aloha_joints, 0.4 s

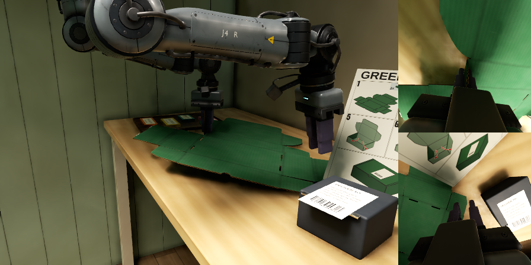R joints 0 4 1 90 -12 -80 23, 466 -273 118, 17 -4 -98, -21 -98 0, 23. L joints -1 -1 -18 82 6 -82 60, 404 133 65, 0 0 -100, 74 -67 0, 6. Torso joints 631. Base. Camera -31 -716 322, 41 87 -28, 90 -43 0
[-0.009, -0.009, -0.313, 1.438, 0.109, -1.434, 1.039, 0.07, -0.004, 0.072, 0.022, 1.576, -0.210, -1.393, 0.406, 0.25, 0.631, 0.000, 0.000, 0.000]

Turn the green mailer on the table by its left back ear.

[-0.014, -0.002, -0.317, 1.494, 0.113, -1.485, 1.036, 0.00, -0.008, 0.063, 0.046, 1.592, -0.223, -1.415, 0.394, 0.00, 0.631, 0.000, 0.000, 0.000]
